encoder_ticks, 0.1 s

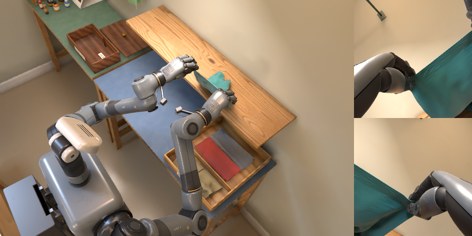R joints 49 17 -34 111 -21 -70 50, 643 2 1364, 83 9 -56, 55 5 83, 0, tips 17 41 124, 24 51 125, 6 50 125, -13 47 121. L joints 28 40 -16 129 -7 -62 47, 619 197 1345, 83 0 -55, -55 0 -83, 0, tips 17 -61 118, 26 -70 124, 6 -70 124, -14 -66 121. Torso joints 759. Base. Camera 42 -456 2259, 36 44 -82, 82 -57 5
2600,2236,1658,3311,1804,1255,2614,0,17,41,124,24,51,125,6,50,125,-13,47,121,2361,2499,1865,3518,1963,1338,2588,0,17,-61,118,26,-70,124,6,-70,124,-14,-66,121,759,0,0,2048

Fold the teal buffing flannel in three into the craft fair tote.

2636,2239,1689,3336,1859,1203,2568,0,22,74,107,22,30,115,6,39,119,-13,47,121,2422,2506,1862,3534,2004,1264,2576,0,21,-76,109,25,-53,119,6,-63,121,-14,-66,121,759,0,0,2048
